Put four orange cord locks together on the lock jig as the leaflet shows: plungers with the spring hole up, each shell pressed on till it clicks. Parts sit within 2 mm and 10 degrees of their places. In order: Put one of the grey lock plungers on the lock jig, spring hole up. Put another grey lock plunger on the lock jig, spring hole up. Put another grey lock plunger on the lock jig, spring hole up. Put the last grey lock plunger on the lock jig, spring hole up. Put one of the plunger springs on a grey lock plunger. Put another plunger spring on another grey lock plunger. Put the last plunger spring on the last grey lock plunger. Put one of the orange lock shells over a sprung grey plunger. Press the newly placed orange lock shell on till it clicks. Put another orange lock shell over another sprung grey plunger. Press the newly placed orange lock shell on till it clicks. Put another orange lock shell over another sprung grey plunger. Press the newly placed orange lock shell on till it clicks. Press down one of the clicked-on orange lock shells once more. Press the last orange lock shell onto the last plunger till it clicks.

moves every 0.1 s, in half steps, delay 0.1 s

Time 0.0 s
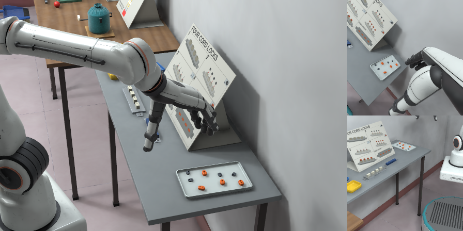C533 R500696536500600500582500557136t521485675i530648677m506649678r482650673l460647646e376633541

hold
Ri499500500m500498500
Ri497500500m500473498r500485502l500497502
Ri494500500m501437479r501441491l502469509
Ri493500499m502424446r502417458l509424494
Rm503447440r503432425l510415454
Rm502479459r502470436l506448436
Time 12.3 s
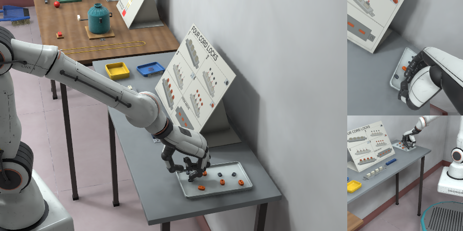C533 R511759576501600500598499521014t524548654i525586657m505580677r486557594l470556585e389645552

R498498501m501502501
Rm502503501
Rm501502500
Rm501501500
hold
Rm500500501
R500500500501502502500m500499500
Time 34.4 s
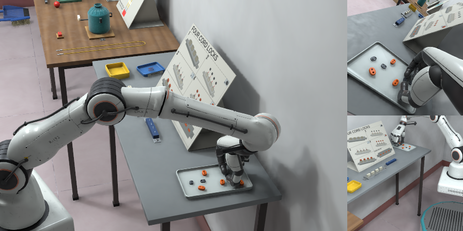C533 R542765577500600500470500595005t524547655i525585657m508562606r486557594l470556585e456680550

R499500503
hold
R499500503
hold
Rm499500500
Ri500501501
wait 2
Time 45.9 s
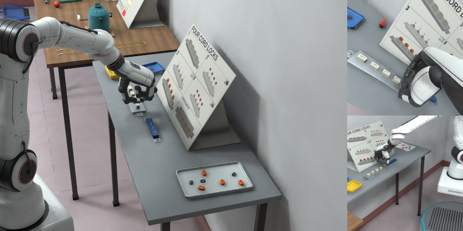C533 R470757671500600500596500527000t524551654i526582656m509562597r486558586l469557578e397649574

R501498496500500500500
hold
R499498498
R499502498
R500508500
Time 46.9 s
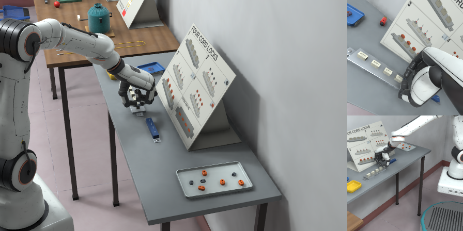C533 R470760671500600500596500527000t524551654i526582656m509562597r486558586l469557578e398649575

R499504498
R499506498
R499506498
R499508498
R498508501
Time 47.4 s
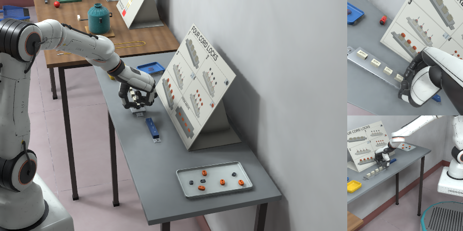C533 R470761671500600500596500526000t524551654i526582656m509562597r486558586l469557578e398649575

R498506501
R500502500
R501502502
hold
R498502501
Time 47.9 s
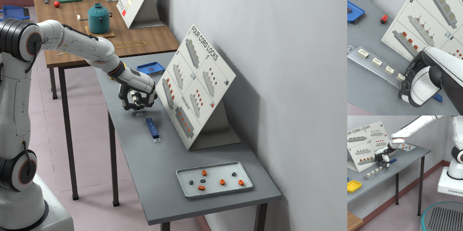C533 R470762671500600500596500527000t524551654i526582656m509562597r486558586l469557578e398649576

hold
R500502500
R500502500
hold
R499500498
R501498496
hold
R500494494
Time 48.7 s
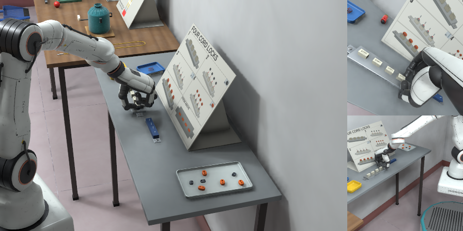C533 R470763671500600500596500527000t524551654i526582656m509562597r486558586l469557578e398649576

R500490494
R501484496
R501480497
R501478497500498500500
R499478498500494500500
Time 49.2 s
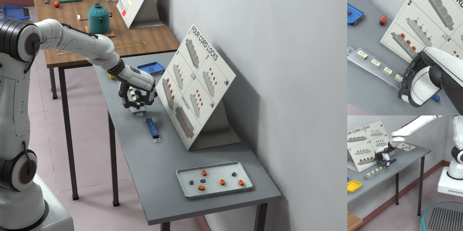C533 R470759671500600500596500527000t524551654i526582656m509562597r486558586l469557578e397649574

R498484501500476500500
R499490503501452502500
R501494502501446502500
R501494502503454501500
R498496501503462501500
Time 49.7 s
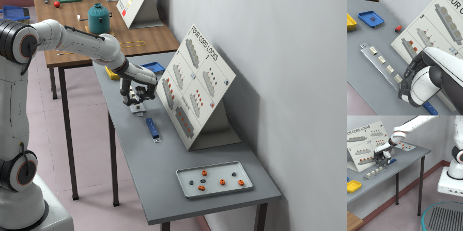C533 R470757672500600499580501560000t524551654i526582656m509562597r486558586l469557578e397648569

R500496500503464501500
R501496502503464501500
R501498502503464501500
R501498502503466501500
R499498503503466501500
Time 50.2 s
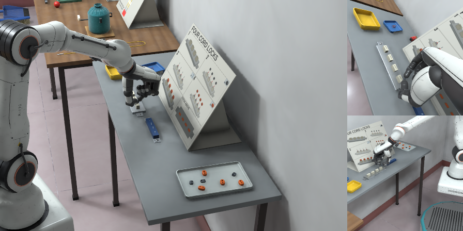C533 R470756673500600499556501583000t524551654i526582656m509562597r486558586l469557578e399648569

R499498503503466501500
R499498503503466501500
R501498502501460502500
R499500503501456502500
R499498504503454501500
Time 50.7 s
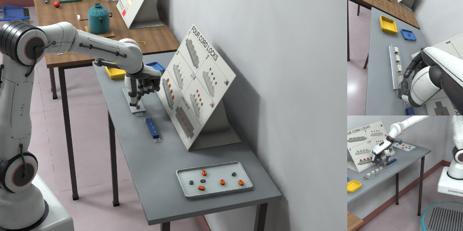C533 R470756674501600499523501597000t524551654i526582656m509562597r486558586l469557578e404649571

R499498504503450503500
R499500504501442504500
R499500504501446502500
R499500504501462502500
R499500503501480502500
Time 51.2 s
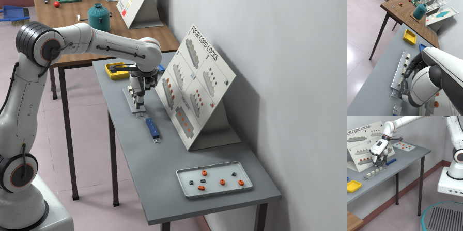C533 R469756676501600500477500597000t525551654i526582656m509562597r486558586l469557578e413653578

R499500498501492502500
hold
R499498498501500502500
hold
R499498498
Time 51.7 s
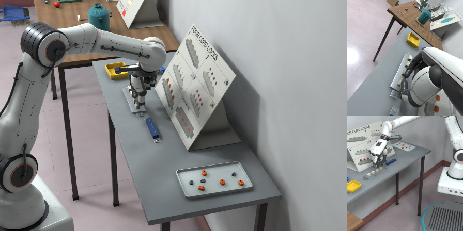C533 R469757676500600500474500596000t525551654i526582656m509562597r486558586l469557578e414654579

hold
hold
R501496496
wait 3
R499500498502498499500
R499504498505496496500
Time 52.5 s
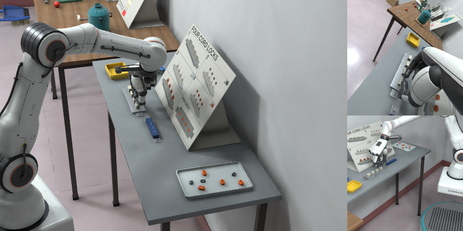C533 R470756676500600500474500596000t525551654i526582656m509562597r486558586l469557578e414654579

R499506496507496496500
R499504496
R499504498
hold
R499500498
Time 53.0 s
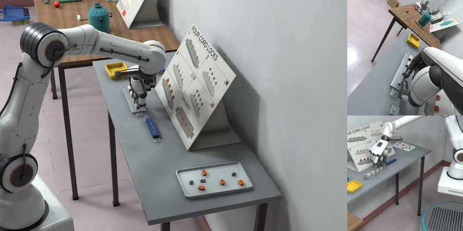C533 R470758676502600503471497596000t525551654i526582656m509562597r486558586l469557578e414654578

R499500498
hold
R499500498
R499500498502500499500
hold
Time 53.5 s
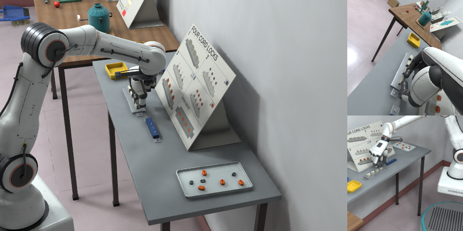C533 R470759676502600504471497596000t525551654i526582656m509562597r486558586l469557578e414654578

R499500498
hold
R499500498
hold
R499500498
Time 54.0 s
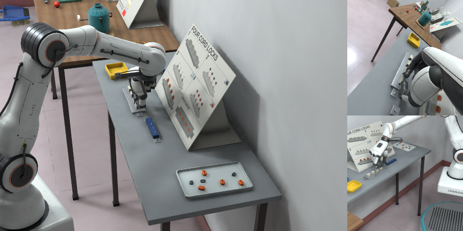C533 R470759676502600504471497596000t525551654i526582656m509562597r486558586l469557578e414654578

hold
hold
Rt500502500
Rt500501500i500499500
Rt500499500i500501500
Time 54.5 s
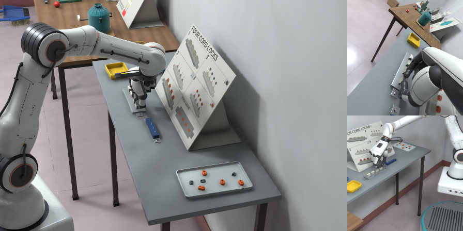C533 R470759676502600504471497596000t524551655i526582656m509562597r486558586l469557578e414654578

hold
Rt500497500i500502500
Ri499502500
hold
Ri500502500m500500503r500500503l500500502
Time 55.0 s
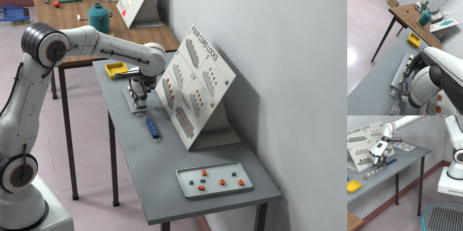C533 R470760676502600504471497596004t524548655i525584656m509562597r486558586l469557578e414654578

Rl501498504
Rm500500503r500500503l501498504
Rm500500503r500500503l501499503
Rm500500503r500500503l500500502
Rm500500503r500500503l500500502
Rm500500503r500499502
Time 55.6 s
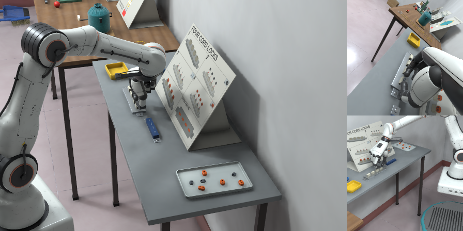C533 R470760676502600504471497596005t524548655i526586656m509561603r486558592l469555584e414654578

R499492496
R499484496
R501474496
R502468493
R514466466500502500500
